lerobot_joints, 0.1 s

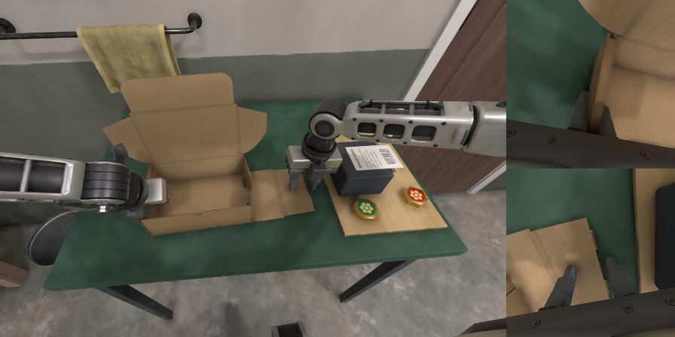R joints 73 45 -95 98 77 -71 58, 435 -184 16, 0 7 -100, -4 -100 -7, 45. L joints 91 43 -127 116 -137 55 -85, 442 183 18, 44 0 -90, 1 -100 0, 9. Torso joints 398. Base. Head -8 50. Camera 115 -12 486, 64 -9 -76, -14 -99 0
{"right_j1.pos": 73.1, "right_j2.pos": 44.7, "right_j3.pos": -95.4, "right_j4.pos": 98.5, "right_j5.pos": 77.3, "right_j6.pos": -71.5, "right_j7.pos": 58.1, "right_grip.pos": 41, "left_j1.pos": 91.5, "left_j2.pos": 42.9, "left_j3.pos": -127.0, "left_j4.pos": 115.6, "left_j5.pos": -137.3, "left_j6.pos": 55.4, "left_j7.pos": -85.0, "left_grip.pos": 8, "t1.pos": 397.6, "forward.pos": 0.0, "left.pos": 0.0, "turn_left.pos": 0.0, "pan.pos": -8.1, "tilt.pos": 49.9}

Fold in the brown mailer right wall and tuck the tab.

{"right_j1.pos": 72.7, "right_j2.pos": 43.1, "right_j3.pos": -95.5, "right_j4.pos": 97.8, "right_j5.pos": 76.7, "right_j6.pos": -71.5, "right_j7.pos": 59.1, "right_grip.pos": 41, "left_j1.pos": 90.5, "left_j2.pos": 43.2, "left_j3.pos": -127.5, "left_j4.pos": 114.9, "left_j5.pos": -139.1, "left_j6.pos": 55.0, "left_j7.pos": -84.6, "left_grip.pos": 5, "t1.pos": 397.0, "forward.pos": -0.1, "left.pos": -0.1, "turn_left.pos": 0.0, "pan.pos": -8.0, "tilt.pos": 49.9}
